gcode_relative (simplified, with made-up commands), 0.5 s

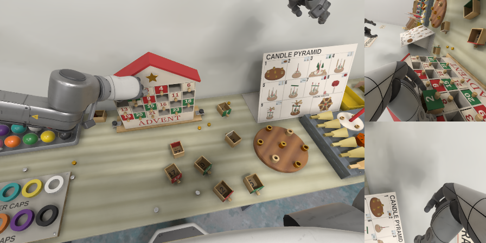R 590 -463 439, 16 -68 -71, 95 29 -7, 34, tips 13 16 134, 16 86 135, 7 47 80, -11 43 71. L 594 72 230, 70 2 -72, -3 100 0, 35, tips 13 -15 134, 16 -84 136, 7 -47 73, -11 -45 64. Base. Camera 128 -15 659, 59 -11 -80, -18 -98 0

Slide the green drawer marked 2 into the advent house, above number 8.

T1 G91 G1 X0.0 Y0.0 Z0.0 A0.0 B0.0 C0.0 S34.1
T2 G91 G1 X-27.2 Y0.3 Z-1.9 A0.0 B0.0 C0.0 S34.6
T2 M100 (index) 0.0 -1.9 0.0
T2 M100 (middle) 0.0 -0.8 4.3
T2 M100 (ring) 1.3 1.8 6.0
